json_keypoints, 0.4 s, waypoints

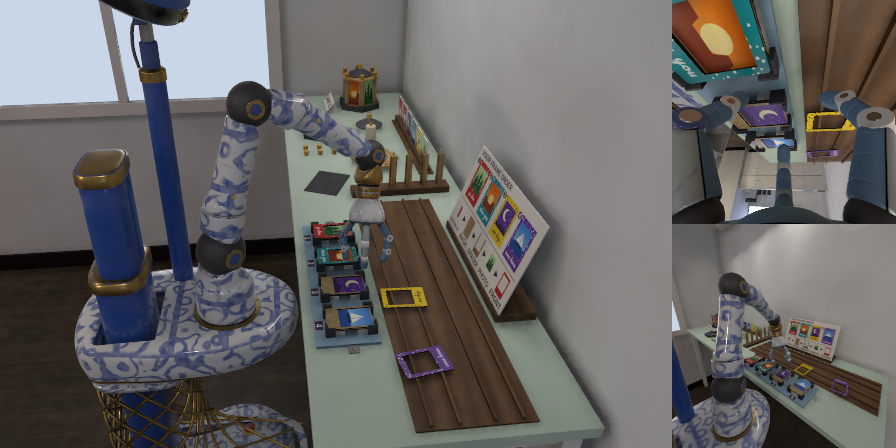R 407 55 68, -9 -36 -93, 77 -61 17, 88, tips 0 -52 147, 45 26 146, -45 26 146. Base. Camera 206 -1128 895, 9 85 -52, 99 -11 0
{"arm": {"points": [417.3, 98.2, 178.9, 365.0, 87.5, 58.6, 448.6, 21.5, 76.6], "thumb": [0.0, -51.8, 146.5], "index": [45.2, 26.2, 146.4], "middle": [-45.0, 25.7, 146.3]}, "base": [0.0, 0.0, 0.000]}

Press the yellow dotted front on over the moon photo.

{"arm": {"points": [425.5, 45.3, 180.7, 394.8, 4.9, 59.1, 501.3, 15.3, 77.2], "thumb": [0.0, -52.1, 146.5], "index": [45.4, 26.4, 146.4], "middle": [-45.3, 25.8, 146.3]}, "base": [0.0, -0.1, 0.000]}
